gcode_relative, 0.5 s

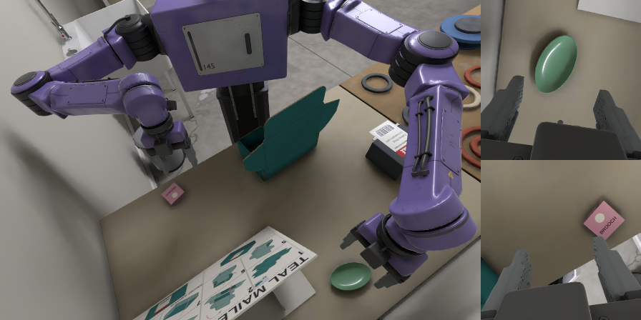R 397 -153 163, 19 2 -98, 11 -99 0, 69. L 648 257 105, 11 -17 -98, -86 -52 -1, 78. Base. Camera 728 80 653, -55 -12 -83, 2 99 -15

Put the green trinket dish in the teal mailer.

T2 G91 G1 X4.6 Y0.6 Z-33.3 A0.4 B0.9 C-10.9 S78.5
